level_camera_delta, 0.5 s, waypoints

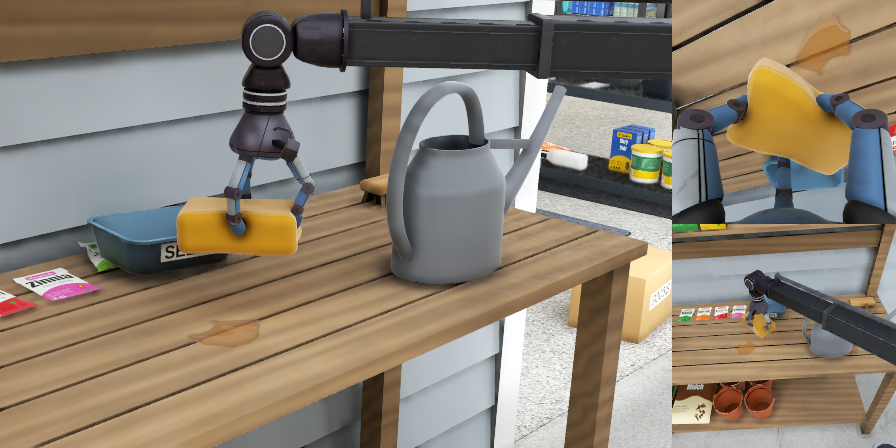R -90 436 1448, -2 100 -1, -100 -2 5, 79, tips 0 -47 147, 42 24 147, -41 24 147. Camera 571, 1 29 96, 100 -4 0

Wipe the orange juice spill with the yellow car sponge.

R500548500500500500485t500503500i496498500m503499500
